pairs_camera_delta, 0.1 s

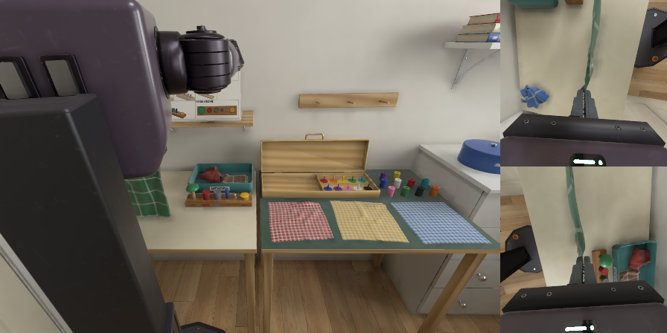R -359 3 882, -11 75 65, 5 -65 76, 2. L -615 4 890, 16 75 64, 0 65 -76, 2. Base. Camera 1482, -2 -88 -48

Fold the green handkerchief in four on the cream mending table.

R: position x=+5 y=+6 z=-37 rotation rx=+1.1 ry=+0.6 rz=-0.1 grip=-2 | L: position x=+5 y=+7 z=-37 rotation rx=+1.0 ry=+0.2 rz=-0.4 grip=-1 | base forward=+0 left=+0 turn_left=+0.0
